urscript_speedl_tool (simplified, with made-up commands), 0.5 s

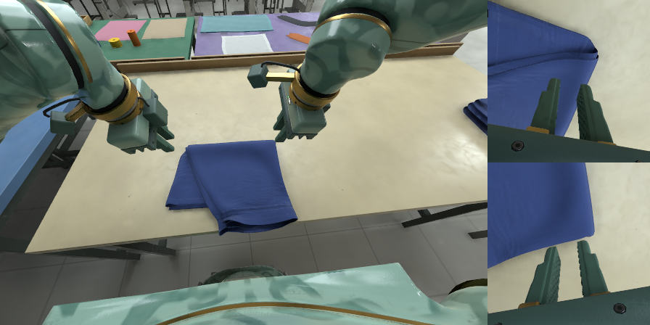R 83 275 259, -15 96 24, -7 -25 96, 20. L -168 277 233, 10 96 25, -14 -24 96, 20. Base. Head -6 57. Camera 419, 0 84 54, 100 0 0

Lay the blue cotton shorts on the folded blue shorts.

right: speedl(in_tool([0.000, 0.000, 0.000, 0.00, 0.00, 0.00]), a=5)
right: rq_move(208)
left: speedl(in_tool([0.000, 0.000, 0.000, 0.00, 0.00, 0.00]), a=5)
left: rq_move(209)
set_base([0.014, 0.006, 0.000])
set_head([0.00, 0.00])
